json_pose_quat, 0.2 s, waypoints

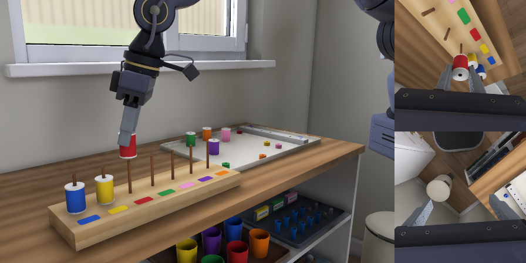R 377 -9 292, 0 0 -100, 0 100 0, 110. L 54 750 144, 2 25 -97, -100 7 0, 30. Base. Camera -527 665 289, 97 -8 -23, -8 -100 0
{"right": {"position": [0.377, -0.009, 0.292], "rotation": [0.001, 0.000, -1.000, 0.001], "gripper": 0.110}, "left": {"position": [0.054, 0.750, 0.144], "rotation": [0.094, -0.678, 0.724, 0.088], "gripper": 0.030}, "base": [0.000, 0.000, 0.000]}

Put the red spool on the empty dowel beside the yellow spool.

{"right": {"position": [0.377, -0.010, 0.292], "rotation": [0.001, 0.000, -1.000, 0.000]}, "left": {"position": [0.054, 0.750, 0.134], "gripper": 0.026}}
